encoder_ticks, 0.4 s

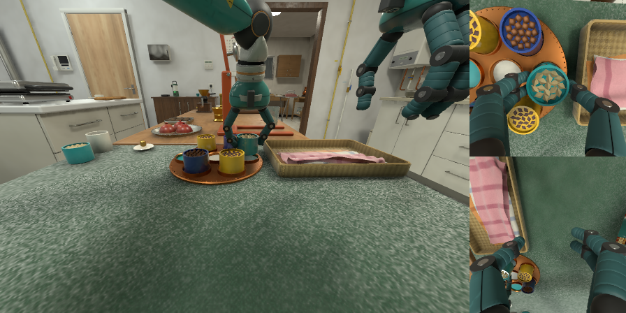R joints 108 81 -67 123 104 -92 -113, 424 -217 168, 0 0 -100, -100 0 0, 71, tips 0 -45 145, 12 44 146, -12 44 147. L joints 125 29 -101 74 -84 65 -19, 596 -35 63, 23 -1 -97, -1 -100 1, 50, tips 0 35 145, 12 -33 147, -12 -33 146. Torso joints 397. Base. Head 0 22. Camera 190 0 181, 93 0 -38, 0 -100 0
3281,2967,1287,3442,3229,998,767,71,0,-45,145,12,44,146,-12,44,147,3471,2379,903,2888,1092,2791,1828,50,0,35,145,12,-33,147,-12,-33,146,397,0,0,2048,2047,2299

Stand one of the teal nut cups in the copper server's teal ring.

3281,2967,1287,3442,3229,999,767,72,0,-45,145,12,44,146,-12,44,147,3461,2375,898,2886,1084,2782,1831,35,0,23,143,12,-22,145,-12,-24,145,397,0,0,2048,2048,2297
